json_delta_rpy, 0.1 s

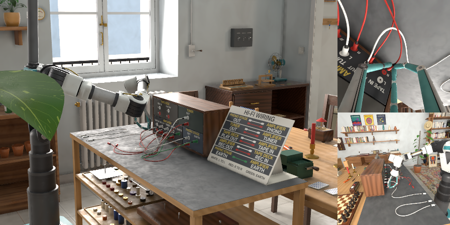R 635 -68 55, 35 -4 -94, -8 99 -7, 4, tips 0 -12 198, 3 5 196, -6 5 198. Base. Camera -820 -2287 700, 57 79 -20, 81 -59 0

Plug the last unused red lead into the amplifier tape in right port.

{"arm": {"position": {"x": 1.3, "y": -0.1, "z": 0.2}, "grip": 0.12, "thumb": {"thumb_x": 0.0, "thumb_y": -1.5, "thumb_z": 0.5}, "index": {"index_x": 1.5, "index_y": 1.0, "index_z": 1.0}, "middle": {"middle_x": -1.5, "middle_y": 1.0, "middle_z": 1.0}}}
